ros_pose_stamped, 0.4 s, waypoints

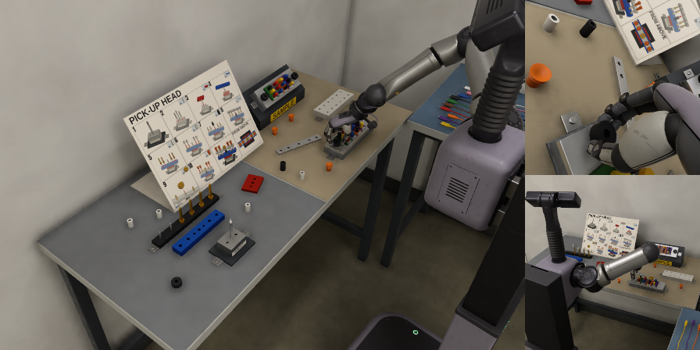R 502 -146 900, 0 4 -100, 85 53 2, 18, tips 13 23 104, 20 53 106, 5 54 105, -8 36 47. Base. Camera -160 941 1833, 51 -56 -65, -74 -67 0
pose: {position: {x: 0.5020, y: -0.1460, z: 0.8996}, orientation: {x: -0.483, y: -0.875, z: -0.015, w: 0.010}}
gripper: {position: 0.0179}
thumb: {thumb_x: 0.0134, thumb_y: 0.0233, thumb_z: 0.1041}
index: {index_x: 0.0196, index_y: 0.0532, index_z: 0.1055}
middle: {middle_x: 0.0053, middle_y: 0.0544, middle_z: 0.1049}
ring: {ring_x: -0.0083, ring_y: 0.0358, ring_z: 0.0470}
base: {forward: 0.0000, left: 0.0000, turn_left: 0.000}

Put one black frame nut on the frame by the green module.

pose: {position: {x: 0.5033, y: -0.1475, z: 0.8996}, orientation: {x: -0.686, y: -0.727, z: 0.004, w: 0.000}}
gripper: {position: 0.0031}
thumb: {thumb_x: 0.0148, thumb_y: 0.0422, thumb_z: 0.0974}
index: {index_x: 0.0180, index_y: 0.0424, index_z: 0.1020}
middle: {middle_x: 0.0049, middle_y: 0.0443, middle_z: 0.1009}
ring: {ring_x: -0.0082, ring_y: 0.0349, ring_z: 0.0477}
base: {forward: -0.0004, left: -0.0006, turn_left: -0.001}
